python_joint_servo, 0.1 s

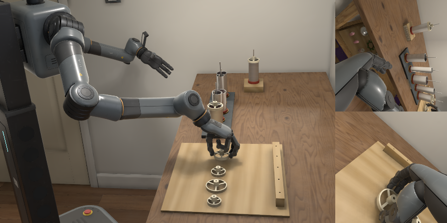R joints -28 53 7 101 22 -51 59, 387 -614 39, 0 0 -100, 69 -73 0, 47, tips 17 14 123, 26 77 125, 6 78 124, -13 40 60. L joints 42 34 -49 39 -43 67 -161, 632 95 137, -33 -94 3, -68 26 68, 96, tips 17 13 122, 29 -106 123, 6 -107 125, -18 -107 121. Torso joints 679. Base. Camera -513 -1656 821, 50 76 -41, 81 -58 -8
right.servo_j([-0.496, 0.934, 0.114, 1.762, 0.381, -0.885, 1.026])
right.gripper.move(0.047)
right.move_thumb(0.017, 0.014, 0.123)
right.move_index(0.026, 0.077, 0.125)
right.move_middle(0.006, 0.078, 0.124)
right.move_ring(-0.013, 0.040, 0.060)
left.servo_j([0.736, 0.587, -0.855, 0.674, -0.746, 1.167, -2.816])
left.gripper.move(0.096)
left.move_thumb(0.017, 0.013, 0.122)
left.move_index(0.029, -0.106, 0.123)
left.move_middle(0.006, -0.107, 0.125)
left.move_ring(-0.018, -0.107, 0.121)
torso.move(0.679)
base.move(0.000, 0.000, 0.000)

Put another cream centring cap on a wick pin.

right.servo_j([-0.380, 0.988, 0.074, 1.724, 0.431, -0.948, 1.026])
right.gripper.move(0.032)
right.move_thumb(0.018, 0.025, 0.122)
right.move_index(0.026, 0.072, 0.124)
right.move_middle(0.006, 0.073, 0.123)
right.move_ring(-0.013, 0.041, 0.058)
left.servo_j([0.739, 0.583, -0.856, 0.666, -0.745, 1.169, -2.818])
